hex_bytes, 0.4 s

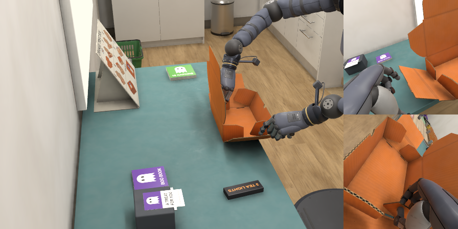R 175 908 1664, -26 97 3, -11 0 -99, 0, tips 18 38 106, 19 52 108, 7 45 63, -10 43 56, -22 42 51. L 309 834 1299, -21 89 41, 98 20 5, 57, tips 15 2 125, 15 -96 125, 6 -44 74, -10 -40 66, -21 -39 59. Base. Camera 952, -2 50 87, 100 4 0

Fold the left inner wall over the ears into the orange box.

800800800800800800FE680080080080080080080080080080080080080080080081D844A3A80080080068F800800800800800800800800800800800800800800800800800800
